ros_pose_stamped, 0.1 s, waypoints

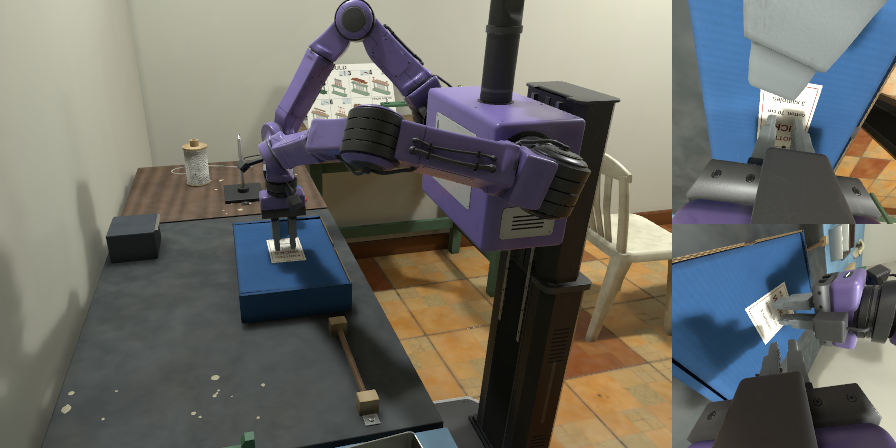R 481 -195 135, 16 78 -61, 12 59 80, 13. L 465 -111 84, -1 0 -100, -100 -1 1, 24. Base. Camera 560 968 626, -18 -89 -42, -98 19 0
right_pose: {position: {x: 0.4805, y: -0.1954, z: 0.1354}, orientation: {x: 0.088, y: 0.892, z: 0.442, w: 0.045}}
right_gripper: {position: 0.0132}
left_pose: {position: {x: 0.4650, y: -0.1113, z: 0.0838}, orientation: {x: 0.710, y: -0.705, z: -0.004, w: 0.003}}
left_gripper: {position: 0.0240}
base: {forward: 0.0000, left: 0.0000, turn_left: 0.000}

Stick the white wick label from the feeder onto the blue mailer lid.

right_pose: {position: {x: 0.4972, y: -0.2053, z: 0.1652}, orientation: {x: 0.184, y: 0.877, z: 0.435, w: 0.092}}
left_pose: {position: {x: 0.4646, y: -0.1303, z: 0.0754}, orientation: {x: 0.712, y: -0.702, z: -0.002, w: 0.002}}
base: {forward: 0.0002, left: 0.0000, turn_left: -0.001}
